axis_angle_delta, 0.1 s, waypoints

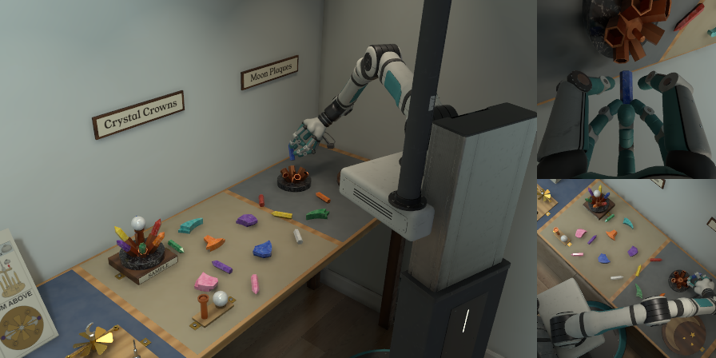R 767 -39 927, 31 67 -68, 41 55 73, 33, tips 0 -41 147, 38 -12 147, 9 9 145, 12 -17 103, -12 -6 145. Camera -797 1010 1776, 76 -45 -47, -51 -86 1

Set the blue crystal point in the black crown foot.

position: 0.5 0.2 -1.2; rotation: 0.38 -0.82 0.43 2.9; gripper: 1.9; thumb: 0.0 0.0 0.1; index: 0.0 0.0 0.0; middle: -1.0 -0.9 -0.7; ring: 0.0 0.0 0.1; little: 1.1 0.7 -0.7
